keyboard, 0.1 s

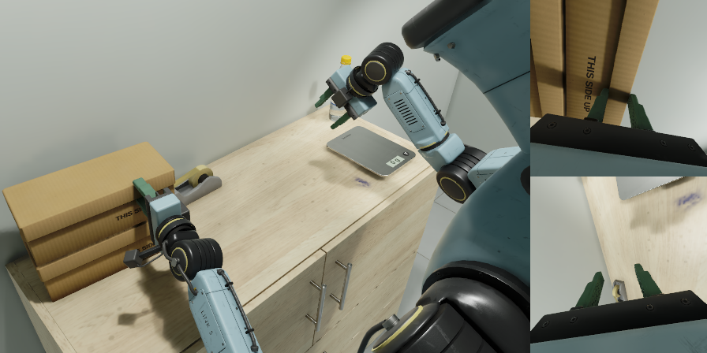R 167 563 987, -41 82 41, 59 58 -57, 55. L -229 587 702, -61 -3 79, 3 -100 -2, 35. Camera 782, 1 61 79, 100 -2 0

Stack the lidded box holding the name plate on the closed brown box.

L> f2 x10
